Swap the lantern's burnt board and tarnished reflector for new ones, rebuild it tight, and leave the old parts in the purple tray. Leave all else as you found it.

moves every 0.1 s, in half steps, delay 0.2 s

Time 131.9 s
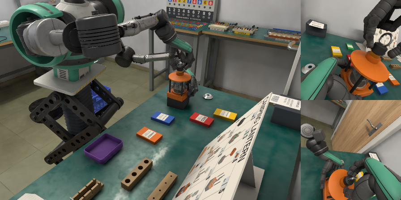C532 R529597470500600500600500508031t515524624i523570625m506570625r490540566l479539559e470540389 L531628475452553430418499557070t515495625i523410627m506410625r490457556l478458551e463620562

R500500502498604500500t500504500
R498500501498568501500t500504500i500496500m500496500e526496564
R498500500500522502500t500499500i500496500m500496500
R499498498500466502500t500499500i500499500m500499500
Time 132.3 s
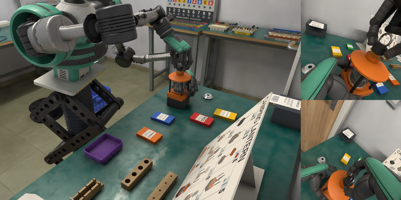C532 R529597471501600500583499444024t515527624i523566625m506566625r490540566l479539559e478538405 L531628475452553430418500557070t515495625i523410627m506410625r490457556l478458551e463620562

R499500498500422502500t501510498i500497499m500497499r500500499l500500499
R496500499500400500500t502521494i499492498m500493497r500500497l501500498e461508416
R496498499500394500500t503527490i498487496m500489495l501500497
R498498501500394500500i498486495r500500497e459520430
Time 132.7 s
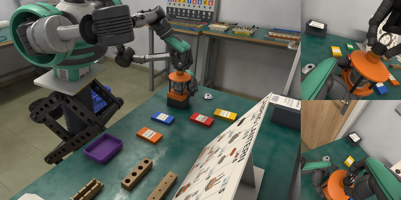C532 R529597470500600500597500476021t515529624i524566625m506564625r490540565l479539559e475538399 L531628475452553430418500557070t515495625i523410627m506410625r490457556l478458551e463620562

R500498502502396500500t502524491i498484495m499488495r500500497l501500497
R500496500502400500500r500500497
R500496500502404500500r500500497l500500498
R500498500502406500500t503525491r500500497l500500498
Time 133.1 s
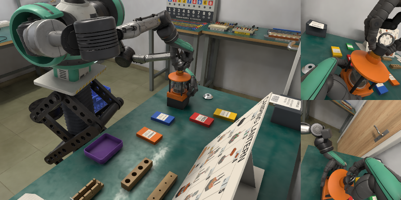C532 R529597470500600499586501550018t515531624i524566625m506563624r490540561l479539555e467542385 L531628475452553430418500557070t515495625i523410627m506410625r490457556l478458551e463620563

R500498500502406500500
R500498500500402500500e527542531
R500498500500396500500i498484495r499501499l500501499
R500498500500392500500
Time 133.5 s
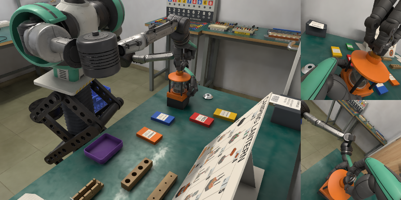C532 R529597470500600499535501594018t515531624i524566625m505562624r491540558l479539553e467551383 L531628475452553430418500557070t515495625i523410627m506410625r490457556l478458551e463620562

R500498500500392498500e548510584
R500498500500392498500t502524491r500501499l500501499
R500498500498394500500t502523491i498485495m500490496
R498498501498420500500t501512497i499493498m500495498
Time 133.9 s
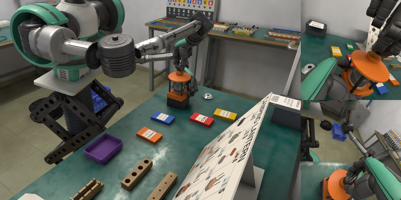C532 R530597470500600500459500591018t515531624i524565625m505562624r490540558l479540552e476557397 L531628475452553430418500557070t515495625i523410627m506410625r490457556l478458551e463620562

R498498500498460500500t501500500i500501500m500501500r500499501l500499501
R499498498498488500500t501499500
Rt501499500i500502500m500502500
Rt500499500i500502500m500502500
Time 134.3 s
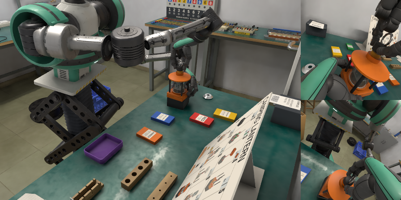C532 R529597471500600500422500562022t514529624i524567625m505564625r490540558l478540552e482556414 L531628475452553430418500557070t516495625i523410627m506410625r490457556l478458551e463620562

Rt500498500i500503500m500503500
Rt501496500m501505500r500500503l501500502
Rt501496500m501505500r500500504l501498503
Rm501503500r500499503l501499504
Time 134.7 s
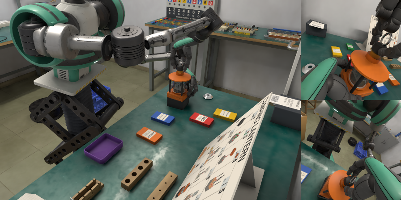C532 R529597471500600500422500562028t514526624i524570625m505568625r490540559l478540553e482556414 L531628475452553430418500557070t515495625i523410627m506410625r490457556l478458551e463620563

R500498500500530500500t500499500r500500502l500500503e491498467
R500498500500574500500r500500502l500501503
R499498498500606500500m500500501r500500502l500501503e460504392
R497500497500616500500r500500502l500500502
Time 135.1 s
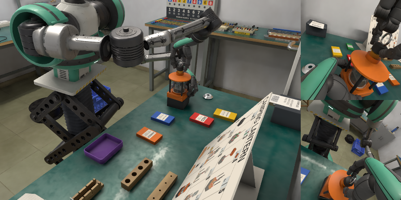C532 R530597471500600499439501579032t515523624i524570625m506571625r490539563l479539557e480556407 L531628475452553430418500557070t515495625i523410627m506410625r490457556l478458551e463620562

R499498498502616499500r500500502
R498498501502612499500e449470420
R498498501502606499500r500501501
R498498501502600499500r500501501
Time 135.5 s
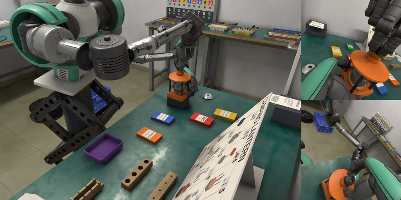C532 R530597470500600498518502598032t515523624i524570625m506571626r490539565l478539559e470553387 L531628475452553430418500557070t515495625i523410627m506410625r490457556l478458551e463620562

R498498501502594499500
R497498503502590500500e496466501
R497498503502590500500
R500500502500600500500
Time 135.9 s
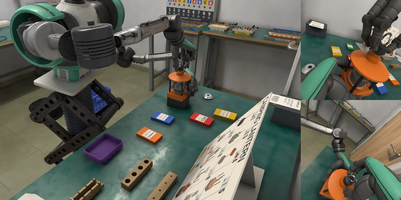C532 R529597470500600499572500570032t515523624i524570625m506571626r490540566l478539559e466545382 L531628475452553430418500557070t515495625i523410627m506410625r490457556l478458551e463620563

R501498502500610500500
R501498502500616500500
R501498502498618500500t500502500i500498500m500498500
R501500502498616501500t500505500i500495500m500494500
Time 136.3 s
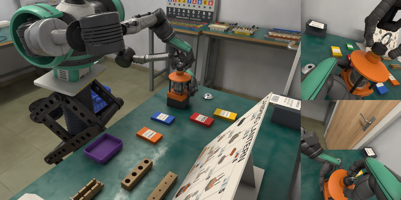C532 R529596470500600501600500492032t515523624i524570625m506571626r490540566l478539559e472539393 L531628475452553430418500557070t515495625i523410627m506410625r490457556l478458551e463620563

R500500502498614501500e540504600
R498500500498578501500t500504500i500495500m500494500
R498498500498528500500t500502499i499499499m500499499
R498500500500470502500t501511497i499496498m500495497r500500498l501500499
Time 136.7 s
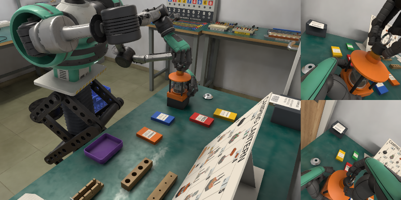C532 R530596471501600500568499427023t515527624i524565625m506565626r490540566l478539559e480539410 L531628475452553430418500557070t515495625i523410627m506410625r490457556l478458551e463620562

R499500498500420502500t503521493i498491497m500491496r500500497l501500497e475492432
R499498498500392500500t503526490i498487496m500488495r500500497
R496498499500386500500t502525491r500500497l501500497e457506407
R496498499500384500500t501525491i498487496r500500497
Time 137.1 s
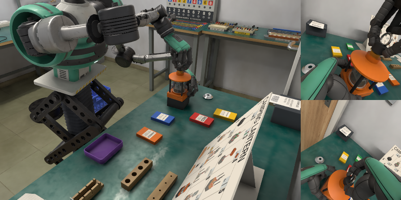C532 R530597471500600499594500465019t516529623i523564625m506563624r490540563l479539557e476539399 L531628475452553430418500557070t515495625i523410627m506410625r490457556l478458551e463620562

R498496500502384500500r500500497l500500498e455524423
R498496500502390500500r500500497l500500498
R500496500502400500500
R500496500502404500500i499486496r500501497l500501498
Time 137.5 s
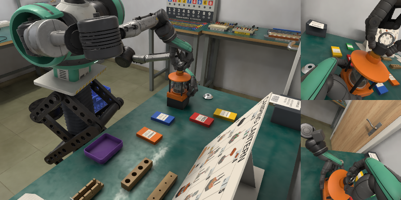C532 R529597470500600499589500545019t516530624i523565625m507563625r490540560l479539554e467543384 L531628475452553430418500557070t515495625i523410627m506410625r490457556l478458551e463620563

R500496500502406500500
R500496500502406500500
R500496500500400500500r499501499l500501499
R500496500500394500500
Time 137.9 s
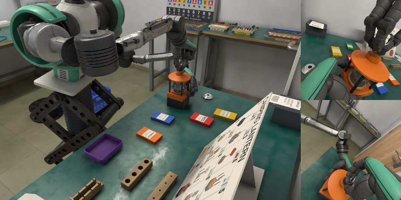C532 R529597470501600499548501588019t515530624i524564625m507563625r491541557l479540552e467550382 L531628475452553430418500557070t515495625i523410627m506410625r490457556l478458551e463620563

R502496500500388502500
R502498500500384502500m499488495r500502499l500501499
R501498502500384500500e547490610
R500498502500396500500
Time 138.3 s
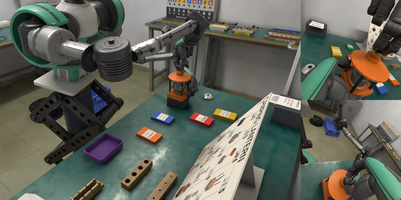C532 R530596470500600500462500592018t514530623i524564625m507563625r490542556l478541551e477559399 L531628475452553430418500557070t515495625i523410627m506410625r490457556l478458551e463620563

R498498501498436500500
R498500500498476500500
hold
hold
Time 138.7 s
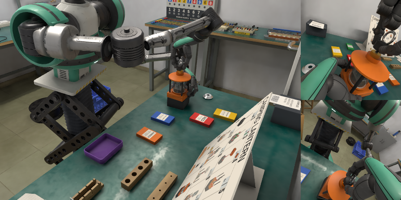C532 R529596471500600500423500563018t514530623i524564625m506563625r490543556l478542551e482556413 L531628475452553430418500557070t515495625i523410627m506410625r490457556l478458551e463620562

R502482500
R508466500498506500500
R535472492498530500500
R560494484500556500500
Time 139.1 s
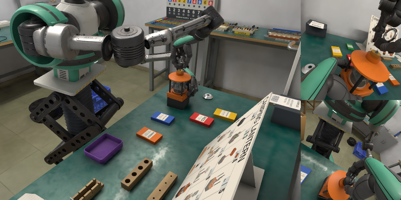C532 R530592470500600500423500564018t514530623i524564625m506563625r490543556l478542551e483555414 L531628475452553430418500557070t515495625i523410627m506410625r490457556l478458551e463620562

R566524481500568498500t505524491e495504480
R560548484500572498500e492518465
R553564486500574498500e488530456
R548572487502574499500e487536454
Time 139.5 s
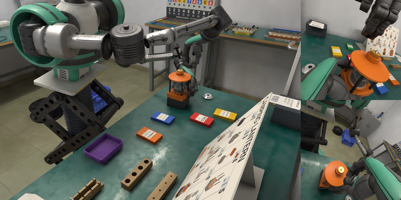C532 R541595467500600499453501588018t514530623i524564625m506563625r490543556l478542551e482554414 L531628475452553430418500557070t515495625i523410627m506410625r490457556l478458551e463620562

R548574487502572499500
R548574487500572498500
R548574489500572498500
R546574488500572498500
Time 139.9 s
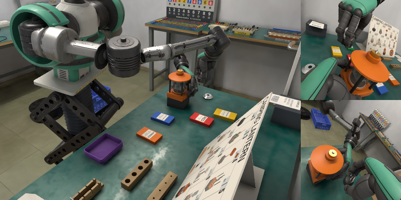C532 R553612464500600499511501599018t515530623i524564625m506563625r490543556l478542551e479563404 L531628475452553430418500557070t515495625i523410627m506410625r490457556l478458551e463620562

R540578489502564499500e493520488
R531580493500550498500
R517576496500530498500
R506568499
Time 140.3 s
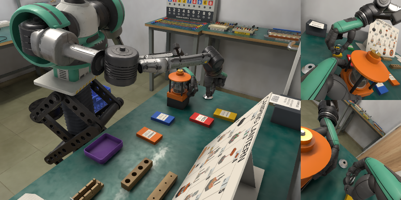C532 R562628462500600500553500584018t515530623i524564625m506563625r490543556l478542551e478567402 L531628475452553430418500557070t515495625i523410627m506410625r490457556l478458551e463620562

R500548500
R500528500t502518494i498490497m499492497
R500512502t501506498i499496499m500497499
R498504501t500499500i500501500m500501500
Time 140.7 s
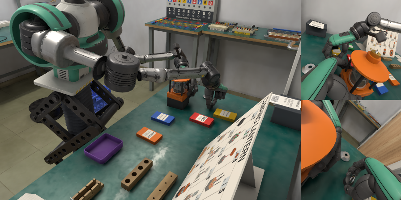C532 R563638461501600500557500582018t515530623i524564625m506563625r490543556l478542551e477572404 L531628475452553430418500557070t515495625i523410627m506410625r490457556l478458551e463620562

Rt500499500i500501500
Rt500499500i500502500m500502500
Rt500498500i500502500m500502500
Rt500495500i500505500m500506500r500499501l500499501
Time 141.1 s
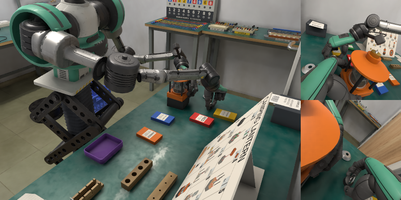C532 R563639462501600500557500582023t515528624i525566625m506565625r490543556l478542551e477573405 L531628475452553430418500557070t515495625i523410627m506410625r490457556l478458551e463620562

Rt500491500i500509500m500510500r500499502
Rr500498506l501498505
Ri499504500r500499504l501499504
Rt500498501r500499507l501498504
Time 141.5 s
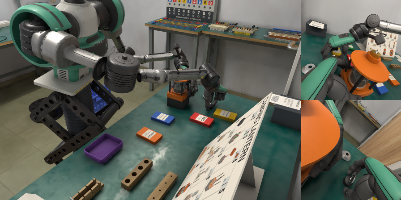C532 R563639462501600500557500582040t515520624i525575625m506574625r490542559l478540553e477573405 L531628475452553430418500557070t515495625i523410627m506410625r490457556l478458551e463620562

Rl501499503
Rr500499503
Rr500500501l500500502
Rr500500501
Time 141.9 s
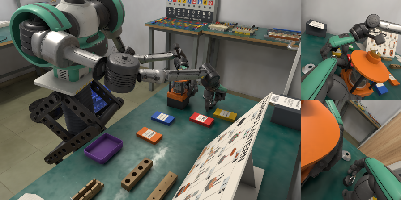C532 R563639462501600500557500582043t515518625i524576625m506575625r490540565l479539558e477573405 L531628475452553430418500557070t515495625i523410627m506410625r490457556l478458551e463620562

hold
Rl500501501
R500494500
R500472500
R498444500t500498500i500502500m500502500
R493422502e501456478
R485410504e499448471
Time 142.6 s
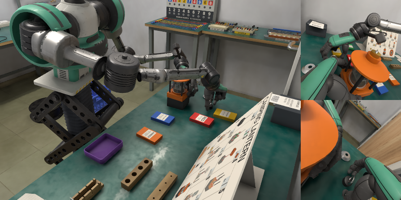C532 R563637462501600500558500582043t515518625i524576625m506575625r490540566l478539559e477572404 L531628475452553430418500557070t515495625i523410627m506410625r490457556l478458551e463620562

R465406508e489446458
R448408512e483448453
R439408514e480448456
R437408516e478450462
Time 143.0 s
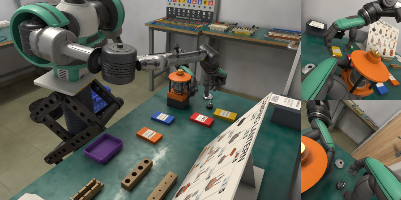C532 R559619463501600500558499582046t515516625i524577625m506577625r490540566l478539559e476562397 L531628475452553430418500557070t515495625i523410627m506410625r490457556l478458551e463620562

R436408517e479450468
R434414517e481452475
R423436520e476460472
R415466521
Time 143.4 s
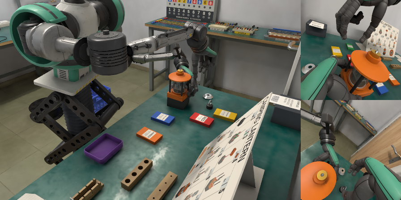C532 R546599466502600500558499582046t515516625i524577625m506577625r490540566l478539559e471551388 L531628475452553430418500557070t515495625i523410627m506410625r490457556l478458551e463620562

R435516515500498502500
R465556508
R488564505
R498546501
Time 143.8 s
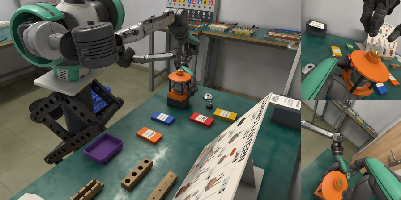C532 R531592470502600500557499582046t515516625i524577625m506577625r490540566l478539559e466546382 L531628475452553430418500557070t515495625i523410627m506410625r490457556l478458551e463620562

R500522500
hold
R500500500
Rt500504500i500497500m500498500
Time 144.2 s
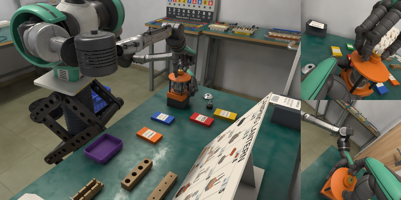C532 R529602470501600500557500582046t515516625i524577625m506577625r490540566l478539559e466550382 L531628475452553430418500557070t515495625i523410627m506410625r490457556l478458551e463620563

Rt500509500i500492500m500492500
Rt500512500i500488500m500489500
Rt500502500i500499500m500499500
Rt501507498i500497499m500497499r500500499l501500499
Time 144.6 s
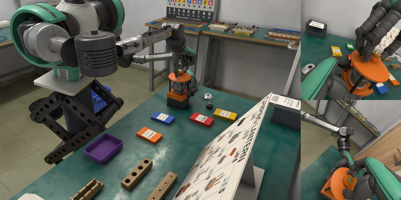C532 R529603470501600500557500582031t515524625i524570625m506570625r490540566l478539559e466550382 L531628475452553430418500557070t515495625i523410627m506410625r490457556l478458551e463620563

Rt501513496i499494498m500495498r500500497l501500497
Rt502518495i499491498m500491498
Rt501515496i499491498r500500497l500500497
Rr500500497
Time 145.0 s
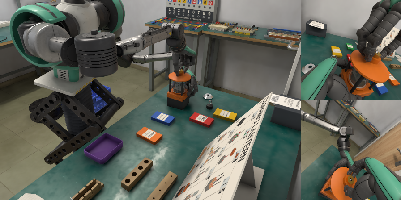C532 R530603470501600500557500582025t515528623i524569625m506568624r490540564l479539557e466550382 L531628475452553430418500557070t515495625i523410627m506410625r490457556l478458551e463620563

Rr500500497l500500498
Rr500500497l501501498
R498496500r500500497l501501498
R498480500e500484502
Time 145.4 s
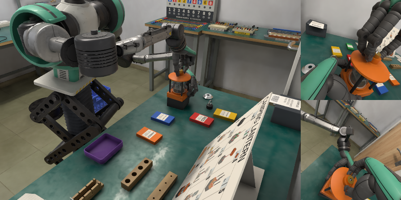C532 R530603470501600500557500582025t515528624i524568625m506567625r490540561l479540555e466550382 L531628475452553430418500557070t515495625i523410627m506410625r490457556l478458551e463620563

R500458500r500501498l500500498
R500432502
R498420500
R497426485t502515496r499501499l500501499
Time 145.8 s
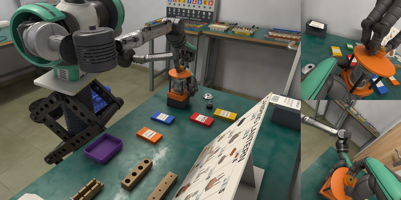C532 R529595470501600500557500582025t515528624i524568625m506567625r491541558l479540552e466546382 L531628475452553430418500557070t515495625i523410627m506410625r490457556l478458551e463620562

R494446466
R490488438e464498462
R487528419r500501499
R485548408
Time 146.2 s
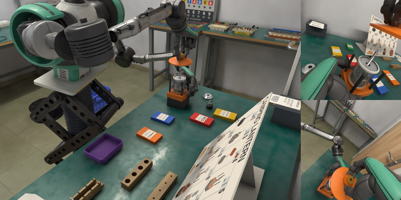C532 R528584463501600500557500582025t515528624i524568625m506567625r490542557l478541551e462543378 L531628475452553430418500557070t515495625i523410627m506410625r490457556l478458551e463620562

R485550408
R487548408
R487548410e443522464
R485548410e442518467
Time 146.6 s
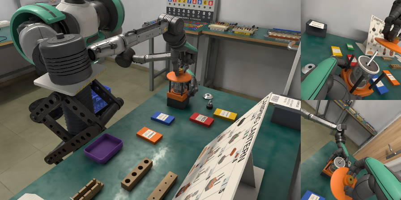C532 R525595444501600500557499582025t515528624i524568625m506567625r490542556l478541551e450551368 L531628475452553430418500557070t515495625i523410627m506410625r490457556l478458551e463620563

R485548408e443520472
R485550408
R487548408 Lt501474498m500512498
R487548408
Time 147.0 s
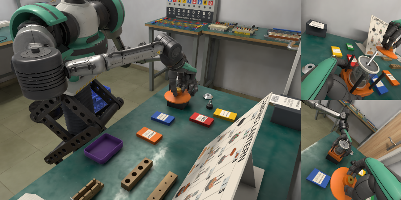C532 R522605424501600500557499582025t515528624i524568625m506567625r490542556l478541551e437555361 L531628475452553430418500557070t515495625i523410627m506410625r490457556l478458551e463620562

R487548408
R485548410498500500500
R485550410e467506492
R487556417
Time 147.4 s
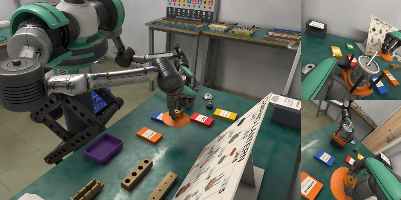C532 R519616404501600500557500582025t515528624i524568625m506567625r490542556l478541551e428559359 L531628475452553430418500557070t515495625i523410627m506410625r490457556l478458551e463620562

R490560430
R494566457
R498564483
R498548500
